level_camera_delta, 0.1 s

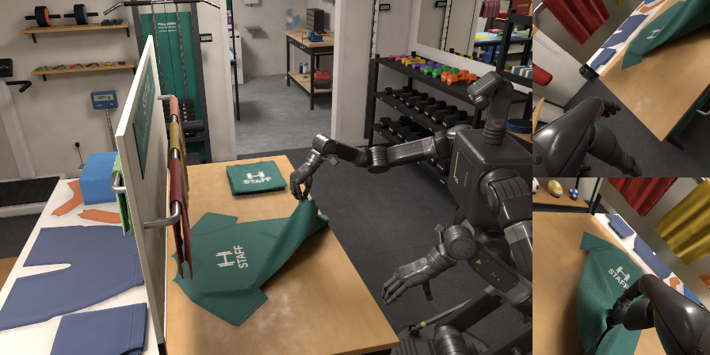R 111 815 1460, 0 100 0, -90 0 -43, 0, tips 15 38 125, 21 51 126, 8 50 126, -12 47 122, -27 49 110. L 364 838 924, 0 100 0, 100 0 -9, 96, tips 15 12 123, 21 -106 124, 4 -106 125, -13 -107 122, -28 -104 102. Base. Camera 1837, -2 44 90, 100 3 0

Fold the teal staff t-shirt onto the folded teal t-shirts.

R489499516500497500500t506545473i497474487m496487493r500500500l500500500 L500500500 B500500500
